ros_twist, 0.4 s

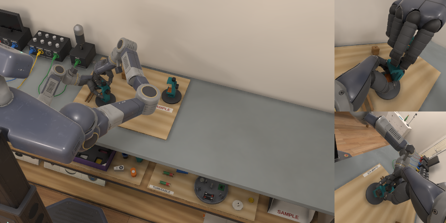R 535 -67 963, -1 0 -100, -30 95 0, 24, tips 15 27 125, 23 66 126, 7 66 125, -10 40 66, -21 39 60. L 539 -58 881, -26 -75 -61, -95 32 0, 28, tips 16 -26 124, 24 -68 125, 6 -70 125, -10 -43 56, -22 -42 50. Base. Camera -529 -680 2255, 60 17 -78, 31 -95 3

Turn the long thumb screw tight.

right_twist: {linear: {x: 0.000, y: 0.001, z: 0.001}, angular: {x: 0.02, y: 0.02, z: 0.93}}
right_gripper: {position: 0.024}
right_thumb: {thumb_x: 0.000, thumb_y: 0.000, thumb_z: 0.000}
right_index: {index_x: 0.000, index_y: 0.000, index_z: 0.000}
right_middle: {middle_x: 0.000, middle_y: 0.000, middle_z: 0.000}
right_ring: {ring_x: 0.000, ring_y: 0.000, ring_z: 0.000}
right_little: {little_x: 0.000, little_y: 0.000, little_z: 0.000}
left_twist: {linear: {x: 0.000, y: 0.001, z: 0.000}, angular: {x: 0.00, y: 0.00, z: 0.00}}
left_gripper: {position: 0.013}
left_thumb: {thumb_x: 0.000, thumb_y: 0.000, thumb_z: 0.000}
left_index: {index_x: 0.000, index_y: 0.000, index_z: 0.000}
left_middle: {middle_x: 0.000, middle_y: 0.000, middle_z: 0.000}
left_ring: {ring_x: 0.000, ring_y: 0.000, ring_z: 0.000}
left_little: {little_x: 0.000, little_y: 0.000, little_z: 0.000}
cmd_vel: {linear: {x: 0.000, y: 0.000}, angular: {z: 0.000}}
